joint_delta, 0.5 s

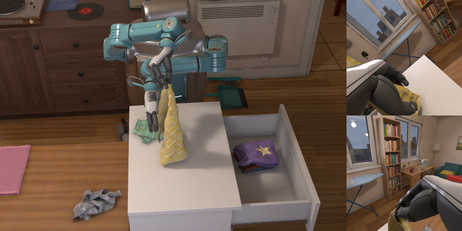R joints 144 -6 -96 47 72 -94 119, 636 -11 595, 64 24 -73, 47 -87 13, 0, tips 14 39 125, 21 50 125, 4 48 125. L joints 122 -3 -90 73 66 -88 81, 585 -71 365, 14 2 -99, -99 -8 -14, 38, tips 15 -20 124, 21 -74 126, 4 -74 125. Torso joints 241. Base. Camera 1986 -29 1600, -76 2 -65, 5 100 -2

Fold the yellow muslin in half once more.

Rt501508498i499493498m500498500 L488511494523490503514499t500500501m500501500
